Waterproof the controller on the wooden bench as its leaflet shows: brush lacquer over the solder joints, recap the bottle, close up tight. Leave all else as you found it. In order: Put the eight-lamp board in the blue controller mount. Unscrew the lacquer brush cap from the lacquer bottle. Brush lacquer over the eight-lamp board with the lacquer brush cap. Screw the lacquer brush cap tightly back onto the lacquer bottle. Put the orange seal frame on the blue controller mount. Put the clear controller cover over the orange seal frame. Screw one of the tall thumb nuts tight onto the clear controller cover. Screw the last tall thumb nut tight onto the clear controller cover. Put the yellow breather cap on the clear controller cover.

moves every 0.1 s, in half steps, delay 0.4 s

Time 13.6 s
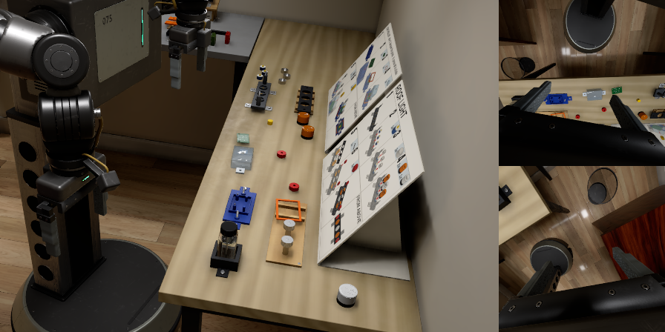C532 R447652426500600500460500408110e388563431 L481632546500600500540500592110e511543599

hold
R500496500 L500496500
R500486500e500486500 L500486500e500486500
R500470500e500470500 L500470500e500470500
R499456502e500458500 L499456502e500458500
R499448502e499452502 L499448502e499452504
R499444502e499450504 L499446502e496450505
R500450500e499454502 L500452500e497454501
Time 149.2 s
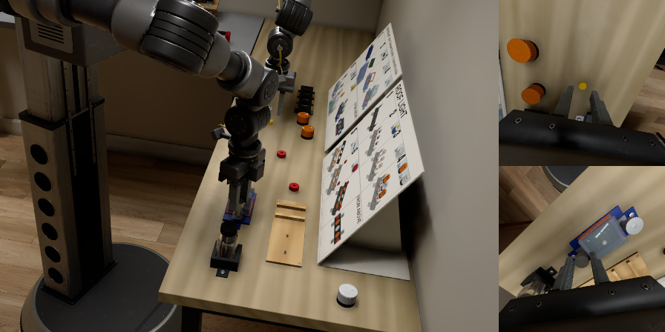C532 R515682494500600500546500589030e483575457 L538684612501600500401501514032e551582662

R498500499500382500500e500500500
R500498500500384500500
R498502499500386500500e499506497
R500500500500386500500
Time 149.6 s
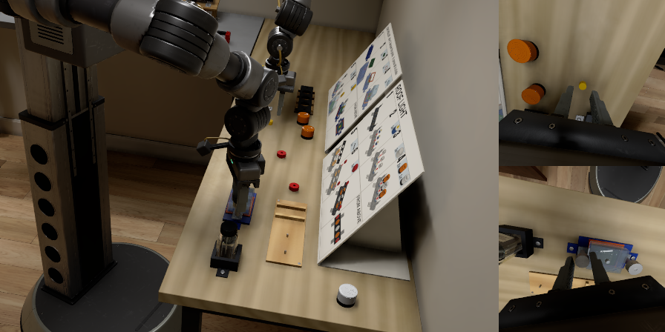C532 R515683494500600500465500594030e483575457 L538684612501600500401501514032e551582662

R500500500500384500500e499504497
R502498501500384500500
R498500499500390500492
R500498500500424500500
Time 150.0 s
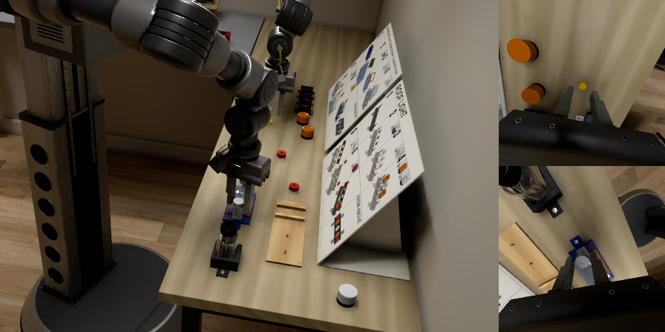C532 R515682493500600500411500546030e483574457 L538684612501600500401501514032e551582662

R498500499500464500500
R500500500500488500500
hold
hold
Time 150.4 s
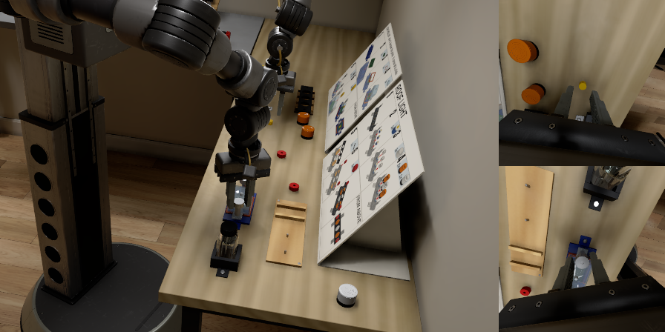C532 R515683493500600500409500459030e484573458 L538684612501600500401501514032e551582662

hold
hold
R500500500500546500500
R500500500500592500500
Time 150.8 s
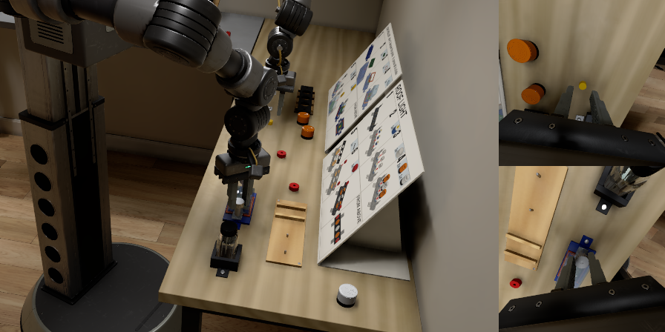C532 R515683494500600500413500451024e484572459 L538684612501600500401501514032e551582662

R500500500500614500500
R500500500500616500500
R500500500500616500500
R500500500500616500500
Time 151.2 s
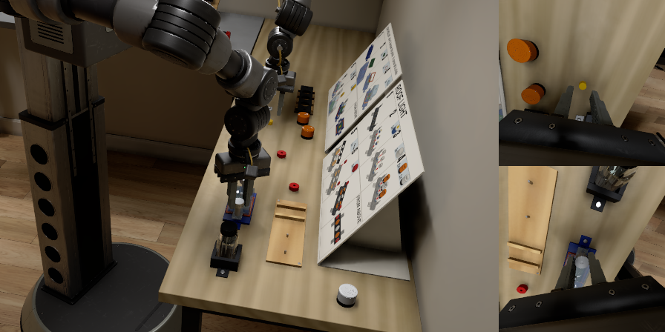C532 R515683494500600500405500470024e484573458 L538684612501600500401501514032e551582662

R500500500500618500500
R500500500501618498500
R500500500501616498500
R500500500500616500500
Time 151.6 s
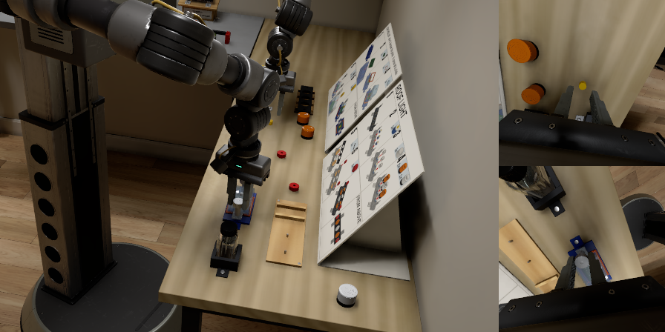C532 R515683494500600500413500550024e482579455 L538684612501600500401501514032e551582662

R500500500500614500500
R501500498500616500500e493520495
R501500498500616500500e496514499
R501500498500618500500e500500500
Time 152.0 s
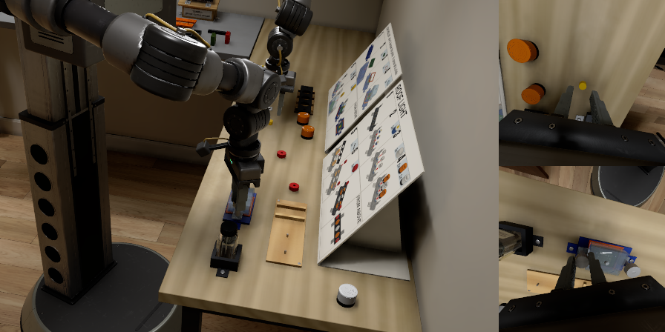C532 R515683494500600500470500595024e480585453 L538684612501600500401501514032e551582662

R501500498500616500500
R501500498500616500500e502494501
R501500498500616500500
R501500498500616500500e502494501
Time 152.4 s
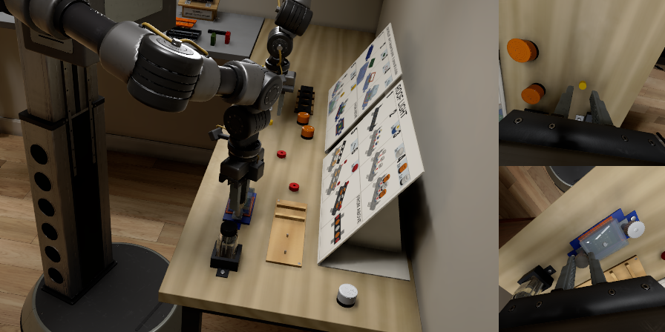C532 R515683494500600500559500581024e478589452 L538684612501600500401501514032e551582662

R501500498500616500500e502494501
R501500498500614500500e500500500
R501500498500616500500e500498500
R499500497499618502500
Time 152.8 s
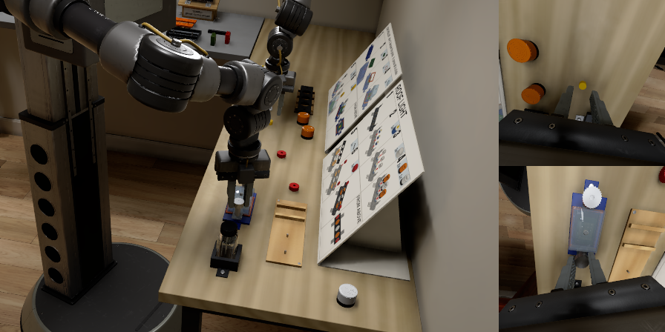C532 R515683494500600500599500511024e478589452 L538684612501600500401501514032e551582662

R499500497499616502500e500498500
R499500497500616500500e502496501
R499500497500616500500
R498500499500608500506
